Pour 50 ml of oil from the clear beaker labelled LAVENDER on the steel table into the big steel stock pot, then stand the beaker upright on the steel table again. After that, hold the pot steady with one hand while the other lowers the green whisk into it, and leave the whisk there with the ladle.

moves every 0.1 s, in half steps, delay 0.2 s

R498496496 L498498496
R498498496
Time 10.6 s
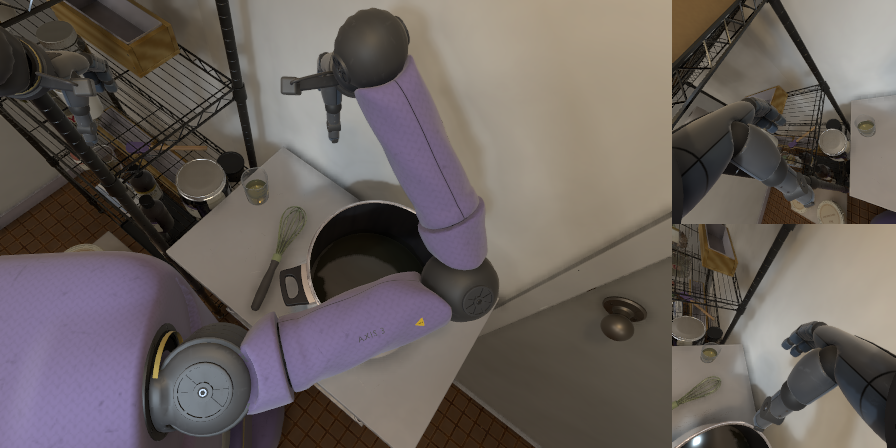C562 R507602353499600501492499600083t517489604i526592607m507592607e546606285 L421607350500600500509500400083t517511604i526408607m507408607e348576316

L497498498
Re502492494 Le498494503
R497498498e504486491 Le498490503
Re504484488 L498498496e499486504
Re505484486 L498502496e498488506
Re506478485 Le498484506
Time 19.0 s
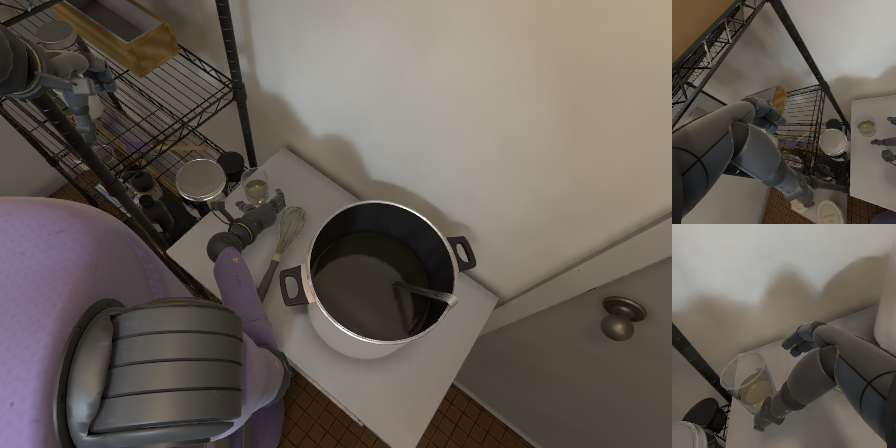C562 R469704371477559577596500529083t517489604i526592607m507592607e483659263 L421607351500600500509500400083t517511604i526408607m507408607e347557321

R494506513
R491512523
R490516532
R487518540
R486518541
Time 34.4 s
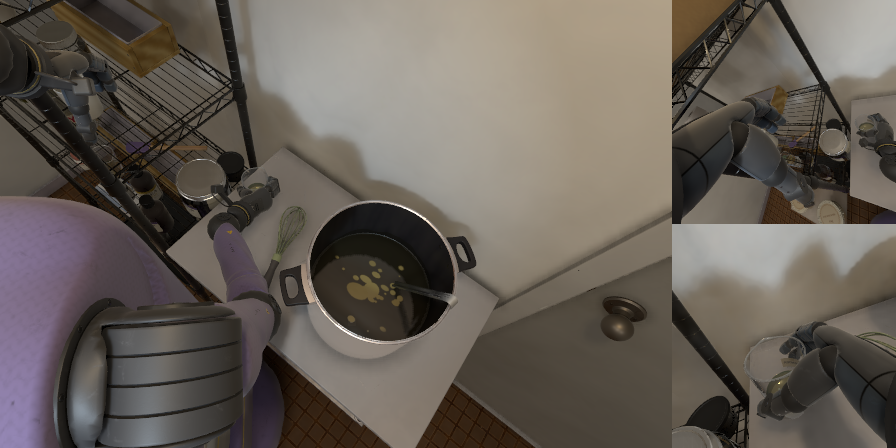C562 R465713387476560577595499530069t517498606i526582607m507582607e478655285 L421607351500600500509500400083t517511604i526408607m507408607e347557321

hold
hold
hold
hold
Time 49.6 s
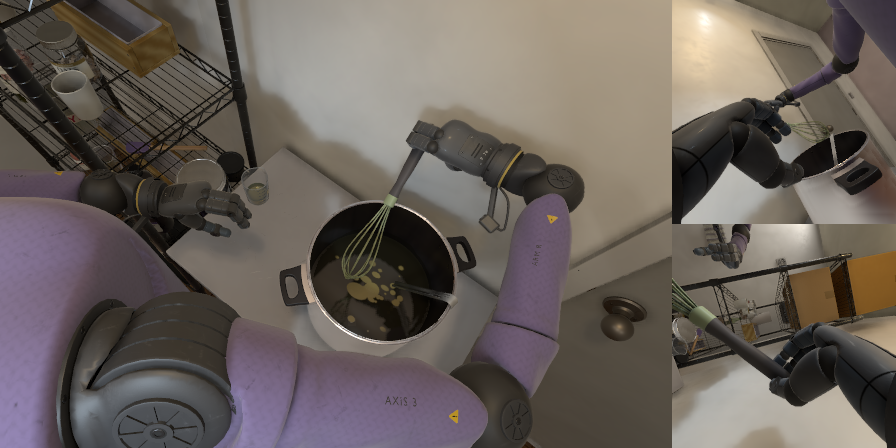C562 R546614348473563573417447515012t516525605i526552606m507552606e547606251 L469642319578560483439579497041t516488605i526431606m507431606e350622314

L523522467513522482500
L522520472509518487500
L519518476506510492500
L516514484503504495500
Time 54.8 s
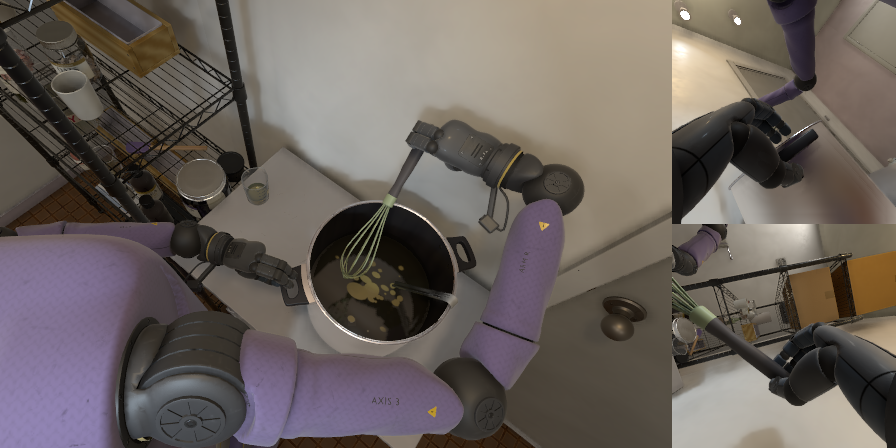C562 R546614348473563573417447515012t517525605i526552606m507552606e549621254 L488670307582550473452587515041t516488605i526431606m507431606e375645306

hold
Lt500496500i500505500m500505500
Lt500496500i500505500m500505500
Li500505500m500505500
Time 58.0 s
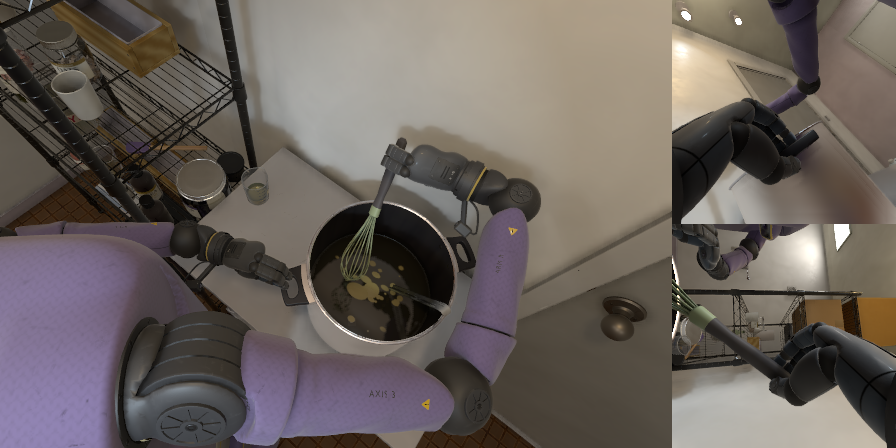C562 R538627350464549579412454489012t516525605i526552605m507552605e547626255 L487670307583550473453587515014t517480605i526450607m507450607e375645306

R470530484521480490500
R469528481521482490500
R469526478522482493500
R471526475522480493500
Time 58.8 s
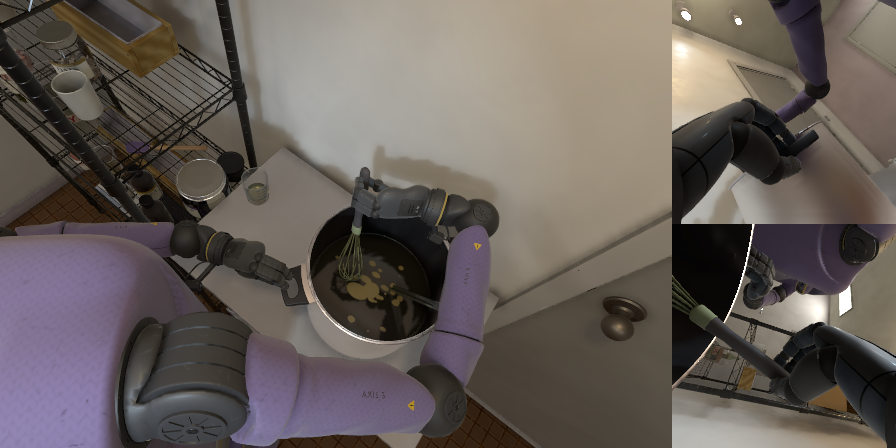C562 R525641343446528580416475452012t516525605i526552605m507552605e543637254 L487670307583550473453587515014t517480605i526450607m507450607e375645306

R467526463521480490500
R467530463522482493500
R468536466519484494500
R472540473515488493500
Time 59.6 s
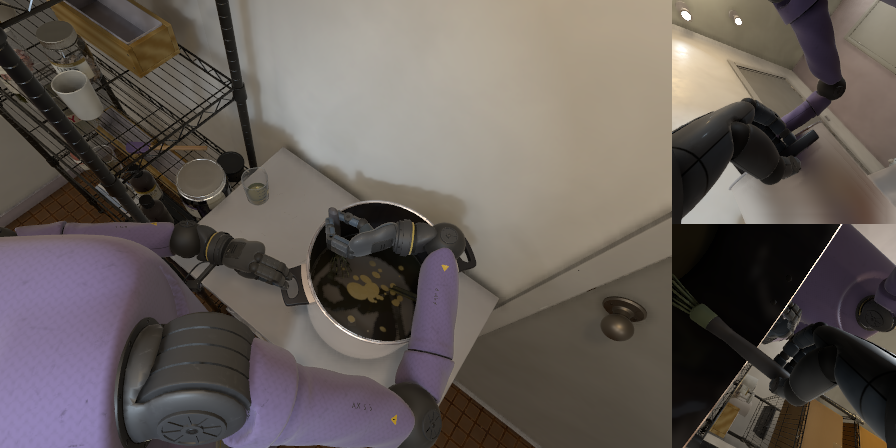C562 R513655331431514571428499431012t516525605i526552605m507552605e537646248 L487670307583550473453587515014t517480605i526450607m507450607e375645306

hold
hold
hold
R498500499
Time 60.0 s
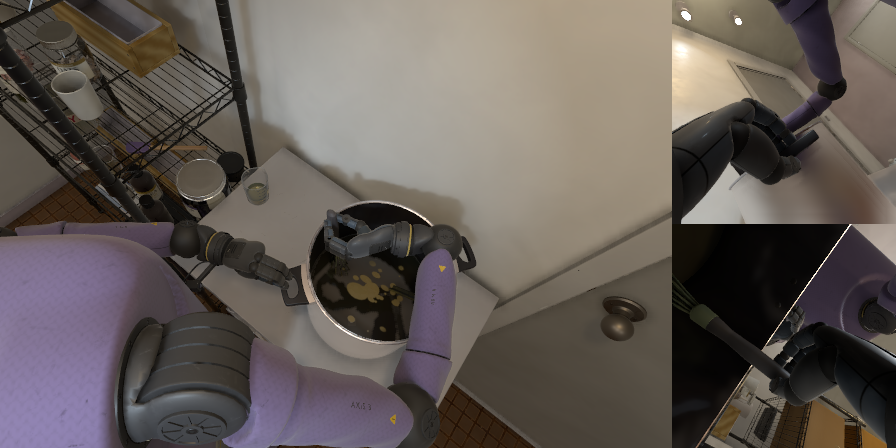C562 R513656331431514571428499431012t516525605i526552605m507552605e536647248 L487670307583550473453587515014t517480605i526450607m507450607e375645306

R498502499
R497504498
R498504496
R498504496
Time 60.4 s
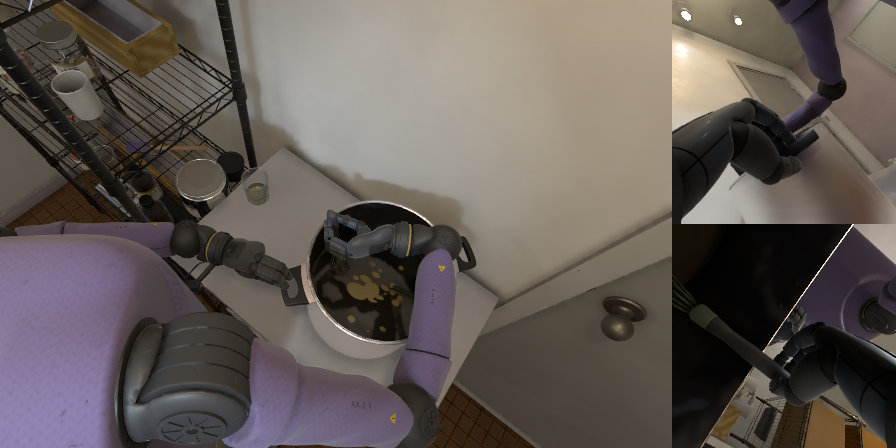C562 R513657331431514571428499431012t516525605i526552605m507552605e536647248 L487670307583550473453587515014t517480605i526450607m507450607e375645306

R497504498
R498506499
R499506497
R498506496
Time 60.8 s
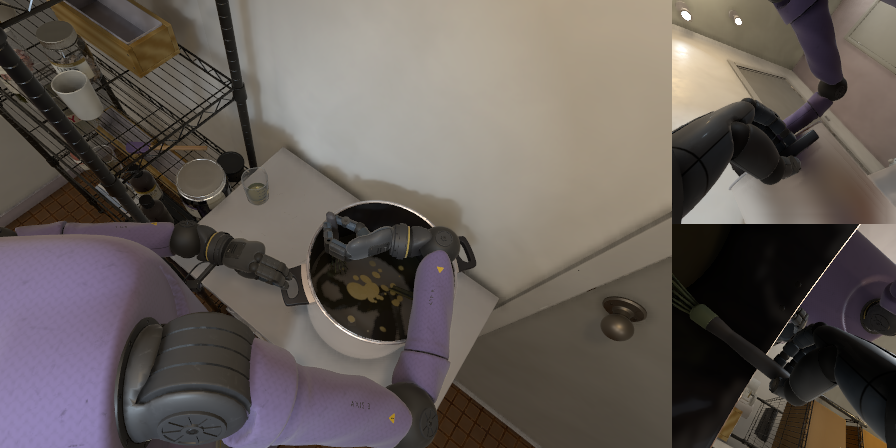C562 R513659331431514571428499431012t516525605i526552605m507552605e536647248 L487670307583550473453587515014t517480605i526450607m507450607e375645306

R497504498
R497504498
R499504497
R498506496
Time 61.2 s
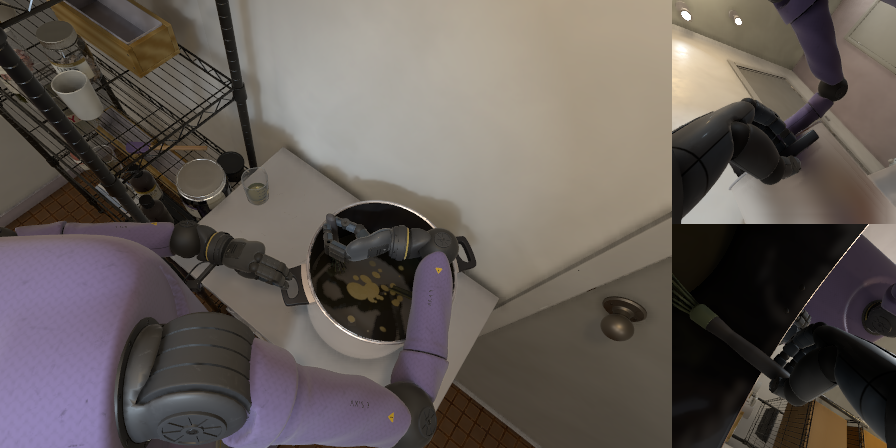C562 R513661331431514571428499431012t516525605i526552605m507552605e536648248 L487670307583550473453587515014t517480605i526450607m507450607e375645306

R497506498
R497504498
R498504499t503517495i500489495m500495498
R497496498t501506499i500496499m500498500 L497498498500500500500
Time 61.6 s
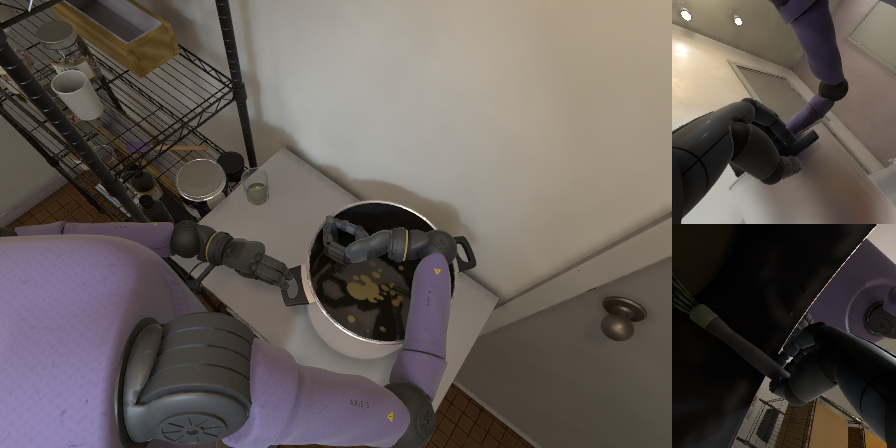C562 R513662331431514571428499431012t516525605i526552605m507552605e535648249 L487670307583550473453587515014t517480605i526450607m507450607e375645306

R498496496t500499500i500501500m500501500
Rt500497500i500503500m500503500
Rt500496500i500505500m500505500
Rt500491500i500511500m500511500
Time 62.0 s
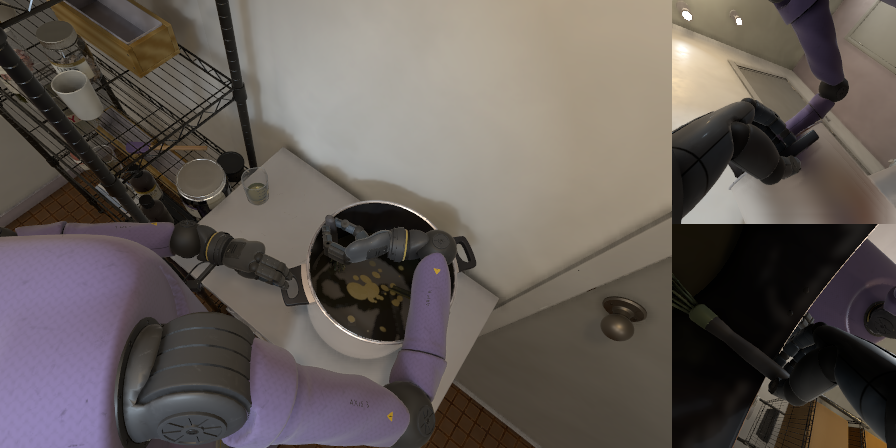C562 R513662331431514571428499431015t516523606i526553606m507553606e535648249 L487670307583549473453587515014t517480605i526450607m507450607e375645306

hold
Rt500496500
R498496496 Lt500490498i500508497m500505498
R503492492 Lt500497499i500503499m500502499
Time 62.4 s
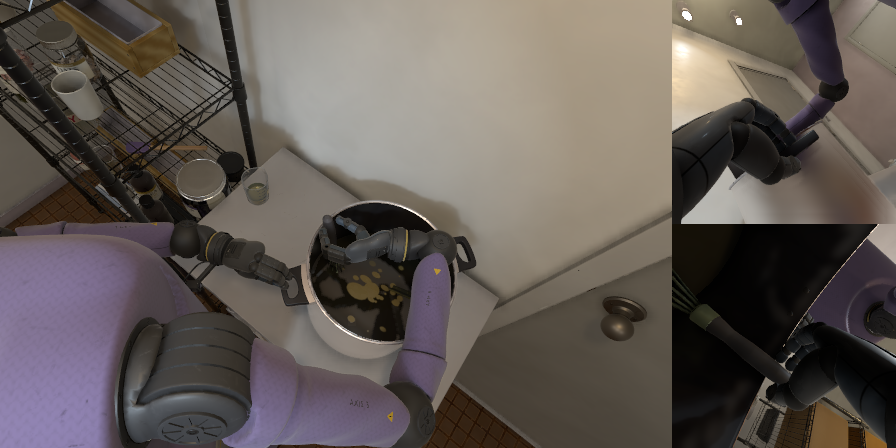C562 R513662331432514571428499431033t516515606i526564606m507564606e535648249 L487670307583549473453587515014t517480605i526450607m507450607e375645306

R509484487i500500501m500500501 Lt500501500i500499500m500499500
R518472478 Lt500503500i500497500m500497500
R522460472 Lt500505500i500495500m500495500
R522448472 Lt500516500i500480499m500480499
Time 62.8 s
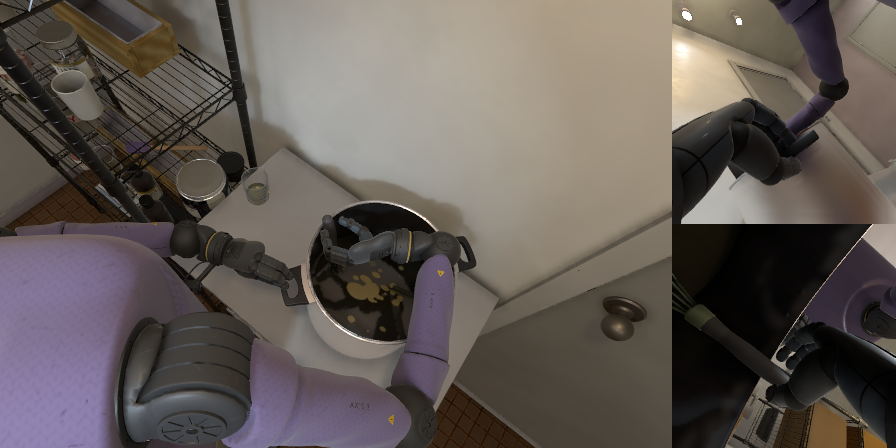C562 R514661330432514572428499431034t516515605i526565606m507565606e536648248 L487670307583549473453587515017t517481605i526449607m507449607e375645306

R521438473t500494500i500506500m500506500 Lt500525500i500469498m500474500
R519430476t500483500i500518500m500518500 L491496499t500519500i500472499m500478500
R515430479t501480500i500520500m500520500 L482496502t500509499i500484499m500485499
R510434482 L465496508i500494500e469512506
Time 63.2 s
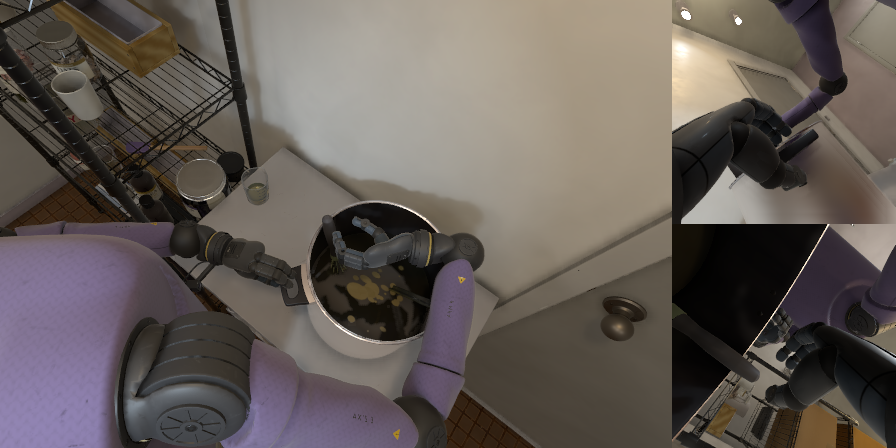C562 R520649324432514572428499431039t516513606i526567607m507567607e537644244 L487670307582550473453587515057t517499606i526427607m507427607e375645306

R507442486 L453496511t500499500e458518505
R504456491t500498500 L444498515e448516508
R502470494 L440498517e446508511
R501484496 L443498516
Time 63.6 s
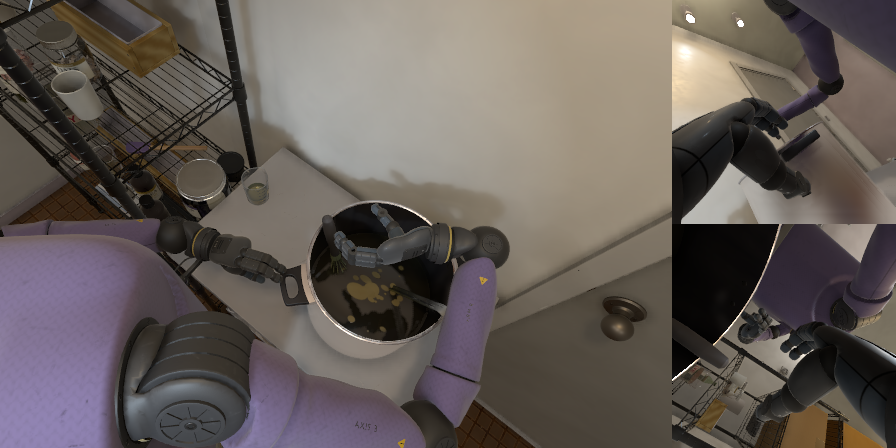C562 R523636321432514572428499431075t517495606i526585607m507585607e540640242 L478670310582550473453587515070t517503606i526417606m507417606e365648308

L449496514
L463498508
L475498505
L487498501
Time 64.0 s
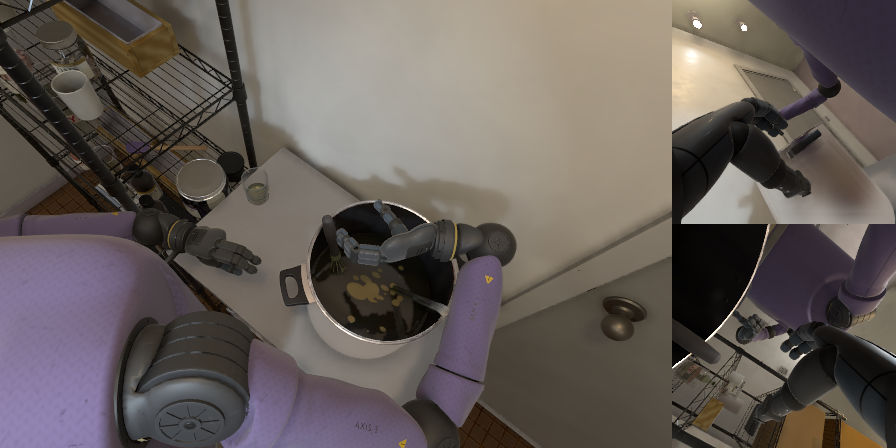C562 R523634321432514572428499431075t517495606i526585607m507585607e540639242 L468670313582550473453587515070t517503606i526417606m507417606e357648310

hold
hold
hold
hold
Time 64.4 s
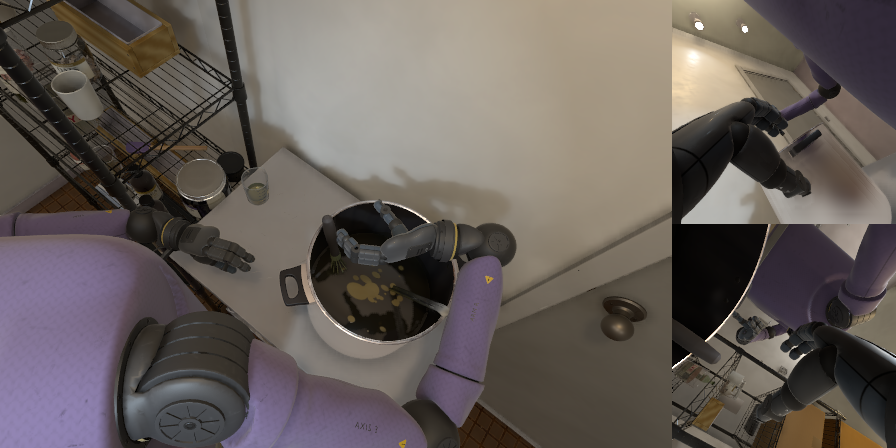C562 R523634321432514572428499431075t517495606i526585607m507585607e540639242 L466670314582550473453587515070t517503606i526417606m507417606e354648310

hold
hold
hold
hold
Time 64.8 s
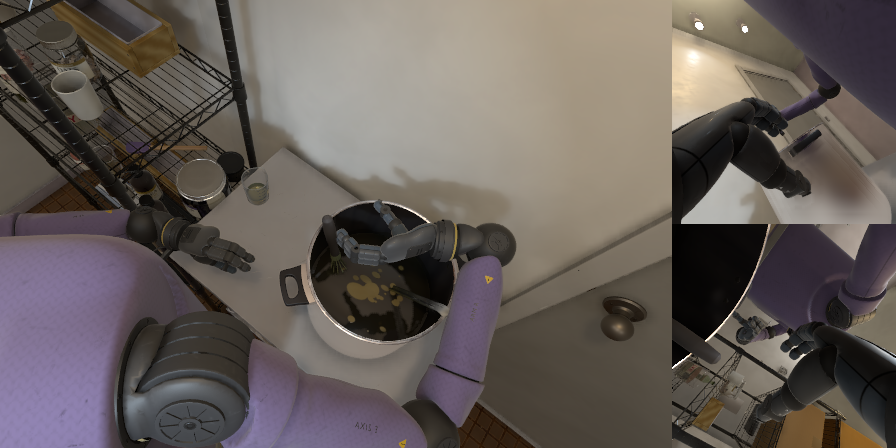C562 R523634321432514572428499431075t517495606i526585607m507585607e540639242 L466670314582550473453587515070t517503606i526417606m507417606e354648310

hold
hold
hold
hold
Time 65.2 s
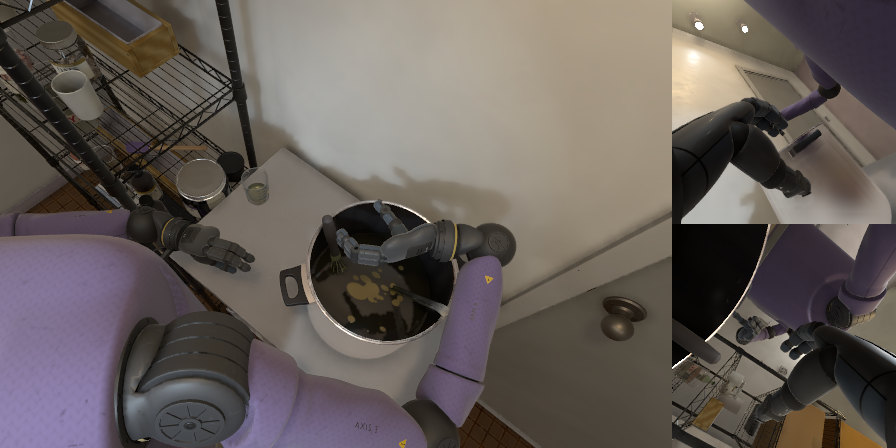C562 R523634321432514572428499431075t517495606i526585607m507585607e540639242 L466670314582550473453587515070t517503606i526417606m507417606e354648310

hold
hold
hold
hold
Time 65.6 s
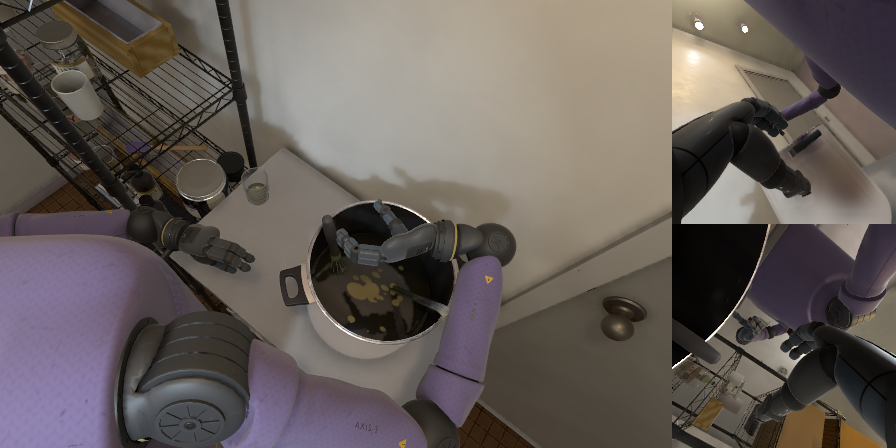C562 R523634321432514572428499431075t517495606i526585607m507585607e540639242 L466670314582550473453587515070t517503606i526417606m507417606e354648310

done
